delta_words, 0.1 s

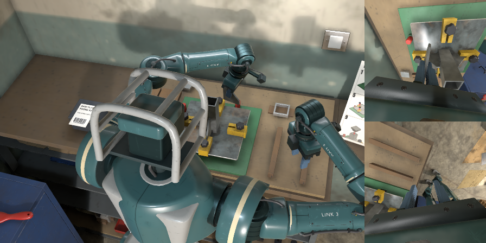R 265 1058 735, 0 100 0, 30 0 -96, 44. L 77 1091 1064, -21 97 14, -55 0 -84, 6. Base. Camera 1280, -7 76 65, 100 9 0

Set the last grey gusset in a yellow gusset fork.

R right 0 L right 12 up 8 near 46 tipaway 1 ccw 10 tipleft 1 close 6 B500500500
